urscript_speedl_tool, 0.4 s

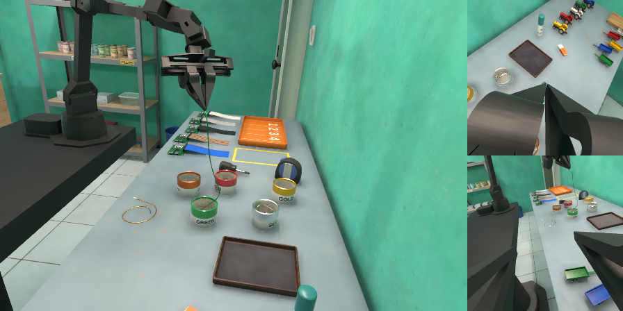R -303 186 158, 24 29 93, 97 -9 -22, 66. L -49 150 582, 24 74 -63, -94 1 -35, 1. Camera 407, 3 40 91, 100 -7 0

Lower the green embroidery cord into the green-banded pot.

speedl(in_tool([0.000, 0.000, 0.000, 0.00, 0.00, 0.00]), a=5) # right
rq_move(0) # right
speedl(in_tool([-0.080, 0.002, 0.050, 0.01, -0.05, -0.01]), a=5) # left
rq_move(254) # left
